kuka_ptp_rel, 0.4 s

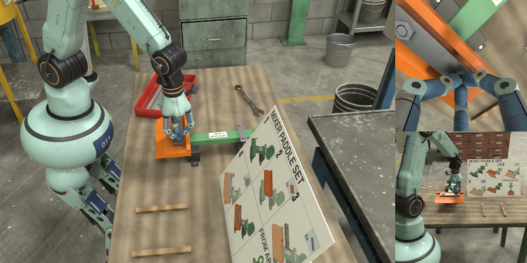R joints 14 13 117 4 42 39, 392 -100 125, 1 1 -100, 56 -83 0, 5, tips 0 -9 144, 10 5 145, -10 5 144. Torso joints 274. Base. Camera 683 -880 783, -22 75 -62, 97 24 -4

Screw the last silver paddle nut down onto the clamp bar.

PTP_REL {A1 -0.30, A2 -0.10, A3 0.20, A4 -0.47, A5 -0.41, A6 46.15}
GRIP(10.6)
